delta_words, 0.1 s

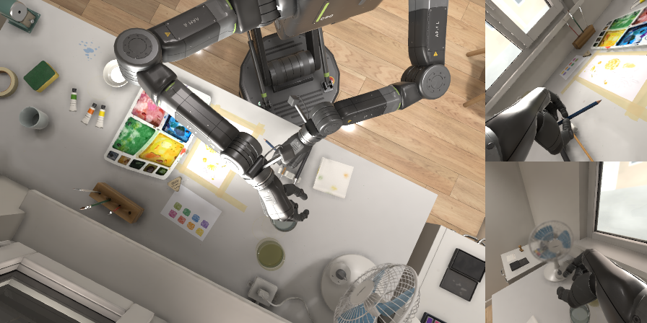R 150 817 -37, 70 71 -7, 6 -16 -98, 11, tips 15 28 124, 15 65 125, 6 44 74, -10 40 66, -22 39 60. L 125 1064 105, -8 99 -15, 74 16 65, 0, tips 18 -37 106, 19 -54 107, 6 -44 65, -10 -42 57, -21 -41 53. Camera 1149, 0 100 8, 100 0 0

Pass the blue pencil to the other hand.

R right 0t500500500i500500500m500500499r500500499l500500500 L right 15 up 28 near 24 tipnear 5 ccw 7 tipleft 2t500498499i501503498m500500500r500500500l501501501
